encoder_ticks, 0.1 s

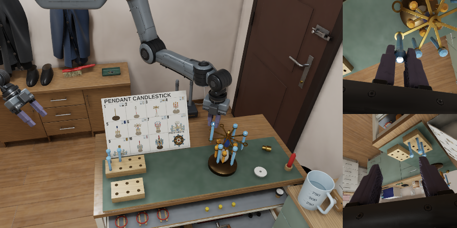R joints 12 55 -52 111 -37 -17 36, 349 -147 299, 21 57 -79, -94 34 0, 60. L joints 11 11 43 81 -4 -96 -67, 384 584 297, -1 1 -100, 44 90 0, 19. Torso joints 772. Base. Camera 1217 373 1016, -78 3 -63, 3 100 2
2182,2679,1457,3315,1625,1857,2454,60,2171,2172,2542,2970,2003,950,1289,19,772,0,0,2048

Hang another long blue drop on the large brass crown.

2182,2679,1457,3315,1625,1857,2454,60,2168,2174,2540,2917,2002,1007,1292,10,772,0,0,2048
